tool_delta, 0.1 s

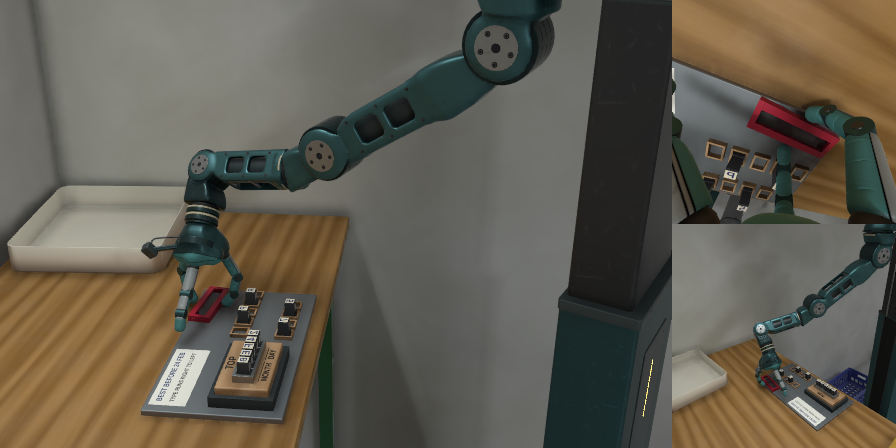R -244 751 1337, 0 100 0, 23 0 97, 110, tips 0 -115 131, 32 19 153, -32 18 153. Base. Camera 780, 0 41 91, 100 1 0

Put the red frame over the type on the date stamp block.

R500500500500500500493t500499499i492495501m508495501 B500500500
